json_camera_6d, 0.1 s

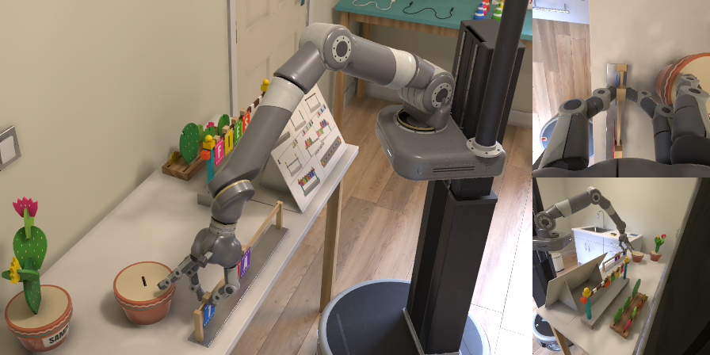R -138 275 1534, -22 90 38, -90 -34 27, 10, tips 0 -18 175, 30 103 173, 0 15 177, -30 99 175. Base. Camera 2001, 1 -83 -56
{"arm": {"position": [-0.138, 0.275, 1.534], "rotation": [-0.372, 0.285, -0.883, -0.902, -0.336, 0.271], "gripper": 0.010, "thumb": [0.000, -0.018, 0.175], "index": [0.030, 0.103, 0.173], "middle": [0.000, 0.015, 0.177], "ring": [-0.030, 0.099, 0.175]}, "base": [0.000, 0.000, 0.000]}

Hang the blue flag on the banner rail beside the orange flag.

{"arm": {"position": [-0.136, 0.261, 1.524], "rotation": [-0.372, 0.285, -0.883, -0.901, -0.338, 0.271], "gripper": 0.000, "thumb": [0.000, 0.000, 0.168], "index": [0.030, 0.109, 0.170], "middle": [0.000, -0.011, 0.165], "ring": [-0.030, 0.098, 0.175]}, "base": [0.000, 0.000, 0.000]}
